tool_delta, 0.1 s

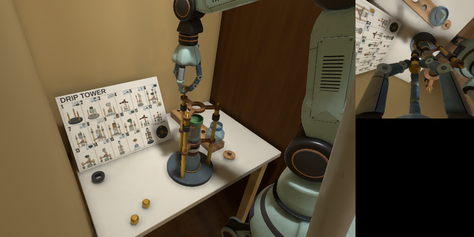R 38 325 667, -1 100 0, 62 0 -78, 20, tips 0 -17 146, 16 9 146, -16 9 146. Base. Camera 659, 2 56 83, 100 -4 0

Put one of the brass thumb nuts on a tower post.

R500500505500500500486t500512494i485490491m515489491 B500500500
